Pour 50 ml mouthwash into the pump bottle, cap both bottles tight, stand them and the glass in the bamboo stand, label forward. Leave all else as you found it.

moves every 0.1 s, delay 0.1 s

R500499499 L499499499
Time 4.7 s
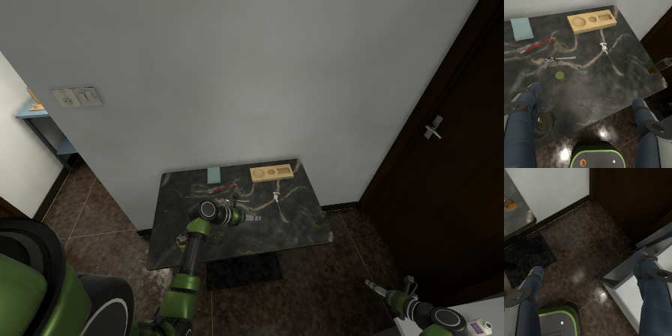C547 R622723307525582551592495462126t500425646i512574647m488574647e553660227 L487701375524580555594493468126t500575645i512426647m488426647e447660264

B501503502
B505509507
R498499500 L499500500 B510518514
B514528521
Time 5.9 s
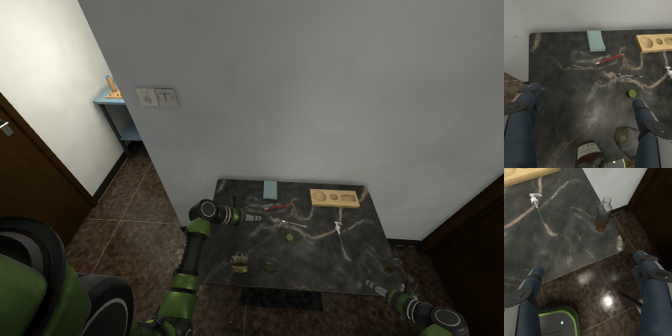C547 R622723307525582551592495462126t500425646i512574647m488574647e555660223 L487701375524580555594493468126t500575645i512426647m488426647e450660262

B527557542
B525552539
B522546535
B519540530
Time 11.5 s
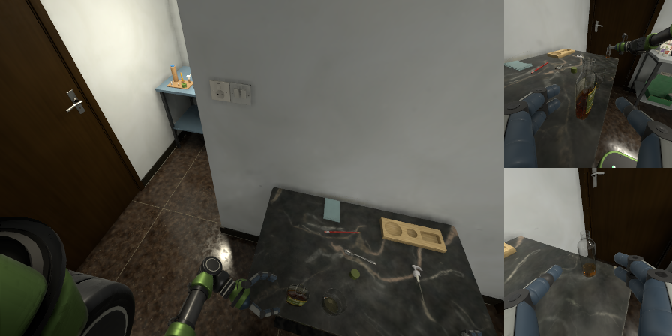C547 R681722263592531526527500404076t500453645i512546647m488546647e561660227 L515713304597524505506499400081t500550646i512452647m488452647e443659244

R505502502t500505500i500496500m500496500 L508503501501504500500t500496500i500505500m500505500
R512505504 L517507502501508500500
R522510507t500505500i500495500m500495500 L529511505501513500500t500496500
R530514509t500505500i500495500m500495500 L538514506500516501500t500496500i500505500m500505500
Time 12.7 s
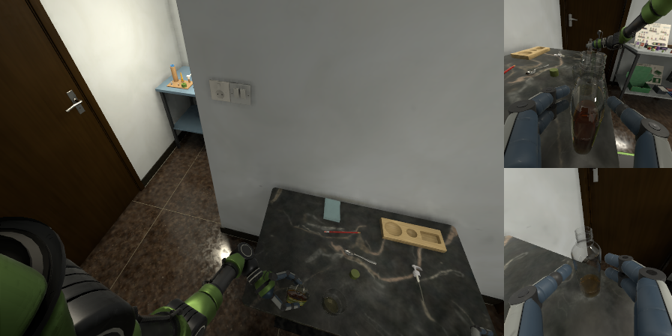C547 R696730268591531526527500404047t500468645i512532647m488532647e587653230 L536721306595524479479500402052t500536646i512466647m488466647e453659271

Rt500505500i500494500m500494500 Lt500495500i500505500m500505500
R500499499t500505500i500494500m500494500 Lt500494500i500505500m500505500
Rt500505500i500494500m500494500 Lt500494500i500506500m500506500
Rt500499500i500499500m500494500 L499499499t500499500i500506500m500506500
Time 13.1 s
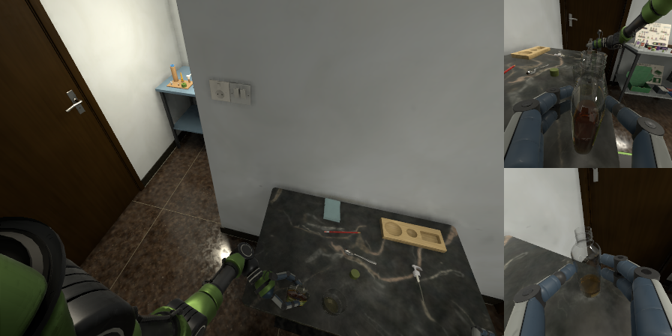C547 R696730268591532526527500404035t500473646i512526647m488525647e587653230 L536721306595524480479500402041t500530646i512472647m488472647e453659271

Rt500512496i500490497m500490497 Lt500493498i500505499m500505499
Rt500526490i500480493m500482493 Lt500479492i500515495m500515495
Rt500536483i500473489m500475489 Lt500466485i500524491m500524491
Rt500534483m500475489 Lt500465484i500527490m500527490
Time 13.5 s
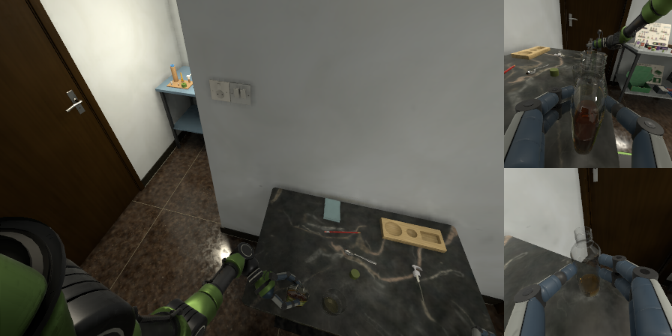C547 R696730268591532526527500404031t500475645i512524647m488523647e588653230 L536721306595524480479500402038t500528645i512473647m488473647e453659271

Rt500533484i500473489m500474489 Li500528489m500528489
Ri500472489m500473489 L498499499
Rt500532485
hold
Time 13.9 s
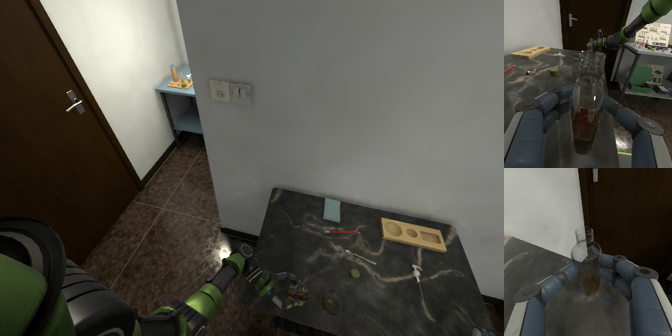C547 R696730268591532526527500404031t500476644i512524647m488523647e588653230 L536721305595524480479500402037t500527644i512473647m488473647e453659271

hold
R499492500 L498493499
R496485501500499499500 L499486501501499500500
R484481507499494500500 L502479510502496500500
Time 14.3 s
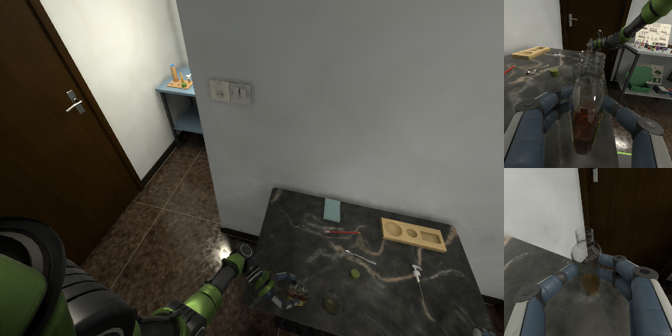C547 R696729268591532526527500404031t500476644i512524647m488523647e587653230 L536720305595524480479500402037t500527644i512473647m488473647e453659270

R470482514498489500500 L505477522504492500500
R457487521497483500500 L509482536506487500500
R450492525496480500500 L512490546508483501500
R447496527495478500500 L515495553508480501500
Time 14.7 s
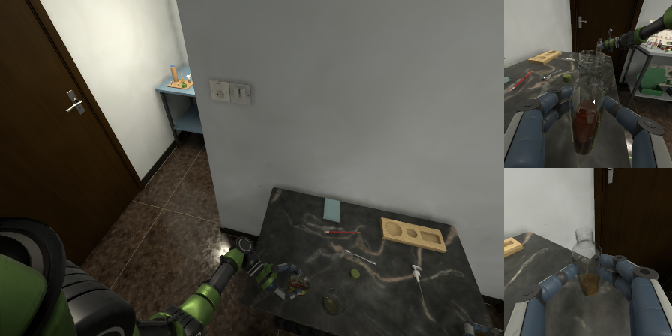C547 R686723274587533538541497409031t500476644i512524647m488523647e575657229 L538713314596526491489505401037t500527644i512473647m488473647e451659268

R446497528494478501500 L515497554509479501500
R446497528494477502500 L515497554509479501500
R446497528494477502500 L515497554509479501500
R446496527494477502500 L515497554509479502500
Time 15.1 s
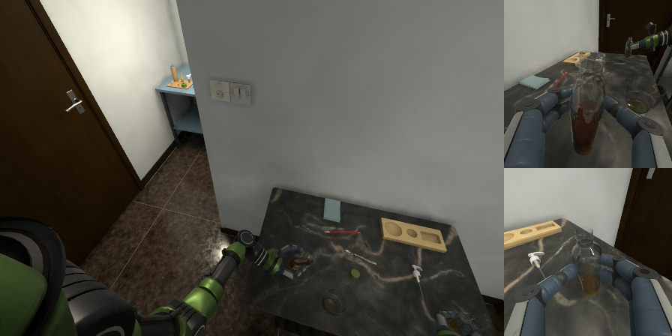C547 R670723283576537554560492421031t500476644i512524647m488523647e563659228 L543713331595527514510514402037t500527644i512473647m488473647e453659271

R446496528494478502500 L515496555509479502500
R446496527494478503500 L514496555509479502500
R446496528493477503500 L514496553510479503500
R447495527493477503500 L513497543513482505500t500468486
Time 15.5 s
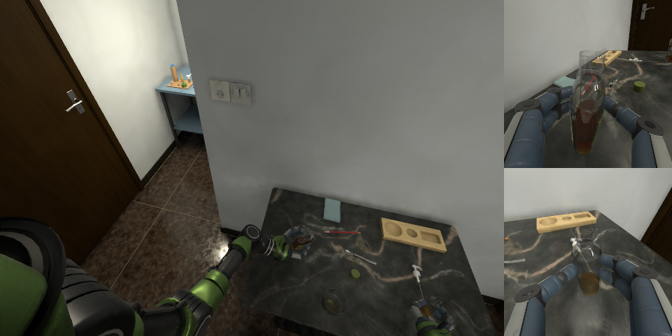C547 R651722293558543569579489440031t500476644i512524647m488523647e556660227 L549712351588526540534525409037t500527644i512473647m488473647e456658276

R447495527493477503500 L511498531517486508500
R447495527493477503500 L508500514521492511500
R446495527493477503500 L506500502524496514500
R446495527493477503500 L504501494526499516500
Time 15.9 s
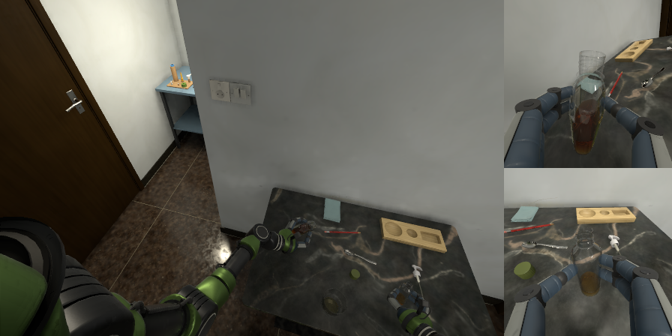C547 R630721305533553578594488468031t500476644i512524647m488523647e552660226 L553711364577522560545547424037t500527644i512473647m488473647e459657278

R446495528493477502500 L503501492526500516500
R446496528492477502500 L504500492526500516500
R447497529492477502500 L504500492525500516500
R447498529492477502500 L504499492524500515500
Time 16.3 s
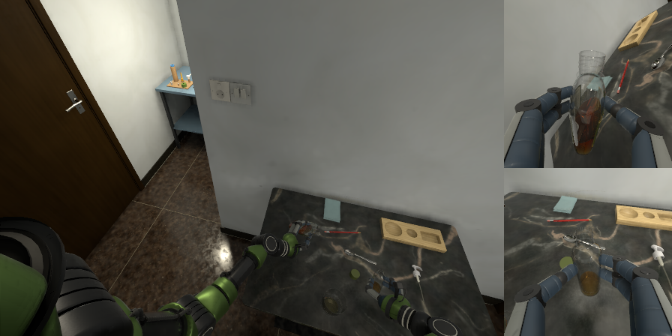C547 R611720315510561579599489496031t500476644i512524647m488523647e552660226 L555712362573517566534576444037t500527644i512473647m488473647e458658273

R447499530492477502500 L504498492522500514500
R447500530492477501500 L503498493517500511500
R447501531492478501500 L502498495513500508500
R447502531492478501500
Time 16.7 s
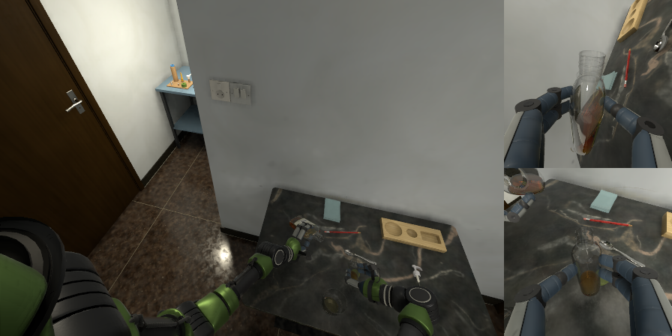C547 R592720325489569572597492523031t500476644i512524647m488523647e555660229 L556712360571511570521591465037t500527644i512473647m488473647e457659269

R449502530493479501500
R459502525494482501500 L499499499
R470501518496487501500
R483500510 L499498499501500500500
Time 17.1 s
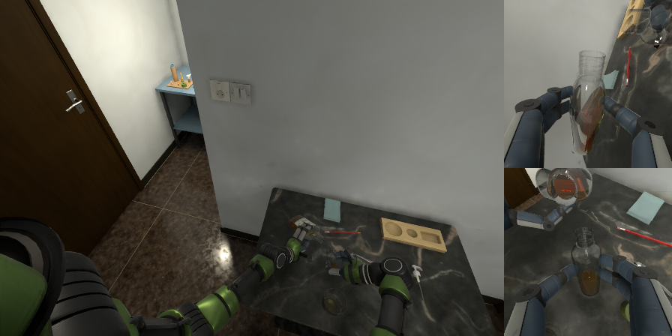C547 R576721335472574561589495546031t500476644i512524647m488523647e560659238 L557712359571510570518593468037t500527644i512473647m488473647e457659268

R492499503499497500500
hold
R499499499
hold
